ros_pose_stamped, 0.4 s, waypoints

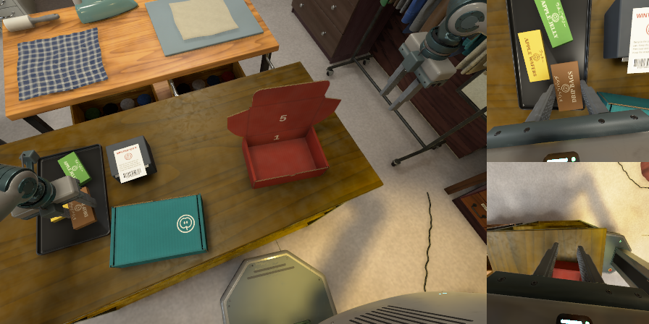R 568 -326 242, 0 0 -100, -100 -1 0, 44. L 479 591 66, 9 2 -100, 26 -97 0, 57. Base. Camera 215 211 781, 40 -14 -91, -21 -98 5
right_pose: {position: {x: 0.5679, y: -0.3262, z: 0.2418}, orientation: {x: 0.710, y: -0.704, z: 0.000, w: 0.001}}
right_gripper: {position: 0.0437}
left_pose: {position: {x: 0.4790, y: 0.5908, z: 0.0660}, orientation: {x: -0.990, y: -0.131, z: -0.044, w: 0.004}}
left_gripper: {position: 0.0570}
base: {forward: 0.0000, left: 0.0000, turn_left: 0.000}

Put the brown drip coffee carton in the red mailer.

right_pose: {position: {x: 0.5677, y: -0.3267, z: 0.2417}, orientation: {x: 0.708, y: -0.706, z: -0.001, w: 0.003}}
left_pose: {position: {x: 0.4896, y: 0.4936, z: 0.1196}, orientation: {x: -0.990, y: -0.131, z: -0.043, w: 0.007}}
left_gripper: {position: 0.0549}
base: {forward: 0.0001, left: -0.0002, turn_left: 0.000}
